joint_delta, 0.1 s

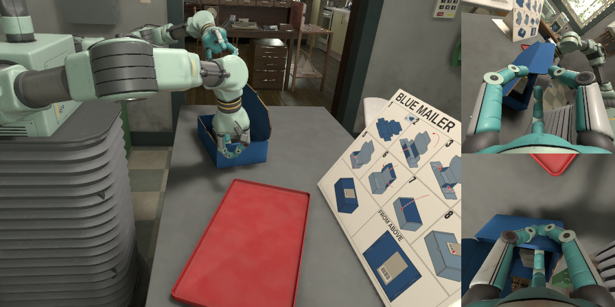R joints 111 30 -114 91 -90 73 50, 565 -110 890, 12 23 -97, -96 27 -5, 4, tips 0 -6 147, 6 3 146, -14 11 147. L joints 90 59 -73 95 -53 57 -83, 553 165 1099, 28 -92 -26, -23 -33 92, 38, tips 0 27 147, 23 -13 146, -24 -13 147. Torso joints 246. Base. Camera 478 -897 1308, 9 88 -47, 100 -8 4

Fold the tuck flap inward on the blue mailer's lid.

R517523494582466481643502t500517490i481489486m520486487 L500500500499500500500501t500500500i501499500m500500500 B500500500
